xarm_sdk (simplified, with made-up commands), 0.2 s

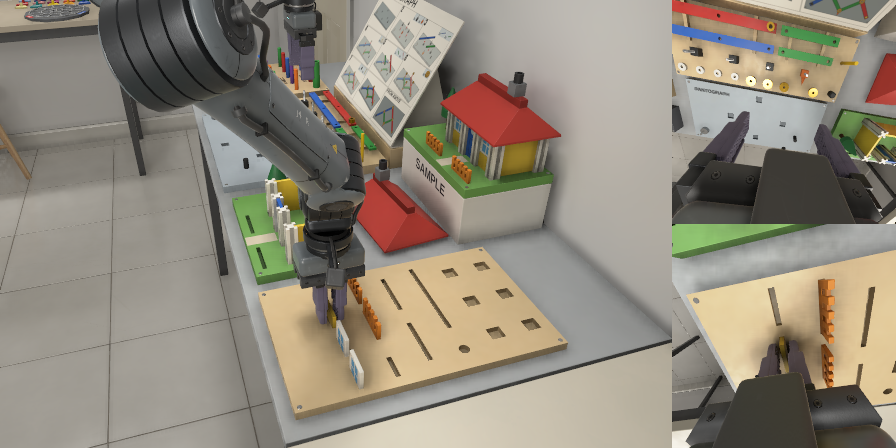R 185 -308 14, 0 -1 -100, 100 0 0, 16. L 300 280 196, 0 0 -100, 0 -100 0, 94. Base. Camera 2 -941 611, 24 80 -55, 95 -30 -1
right.set_servo_cartesian([184.6, -307.9, 13.8, 180.0, 0.3, 90.0])
right.set_gripper_position(148)
left.set_servo_cartesian([299.6, 279.9, 196.3, -180.0, 0.0, 0.0])
left.set_gripper_position(850)
base.move(0.0, 0.0, 0.0)

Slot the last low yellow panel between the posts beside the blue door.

right.set_servo_cartesian([184.7, -308.2, 14.0, 180.0, 0.3, 90.0])
right.set_gripper_position(1)
left.set_servo_cartesian([299.7, 280.2, 196.3, -180.0, 0.0, 0.0])
